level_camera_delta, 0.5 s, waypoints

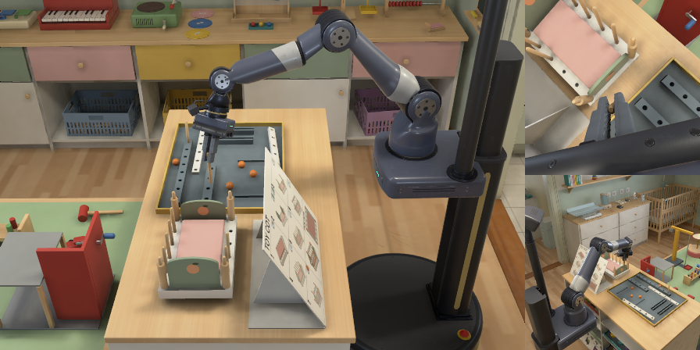R -176 971 1454, -21 91 -36, -86 0 51, 9. Base. Camera 1196, -1 58 81, 100 2 0

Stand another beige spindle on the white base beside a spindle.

R548525359500450500491 B500500500
